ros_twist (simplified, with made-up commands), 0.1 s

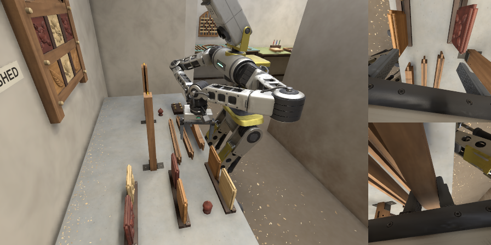R 234 -4 83, 0 49 -87, -100 0 0, 26. L 310 301 223, 0 0 -100, 98 -18 0, 110. Base. Camera 509 930 695, -19 -83 -53, -98 21 3

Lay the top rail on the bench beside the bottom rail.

right_twist: {linear: {x: -0.005, y: 0.018, z: -0.101}, angular: {x: 0.00, y: 0.00, z: 0.00}}
right_gripper: {position: 0.001}
left_twist: {linear: {x: 0.000, y: 0.000, z: 0.000}, angular: {x: 0.00, y: 0.00, z: 0.00}}
left_gripper: {position: 0.110}
cmd_vel: {linear: {x: 0.000, y: 0.000}, angular: {z: 0.00}}
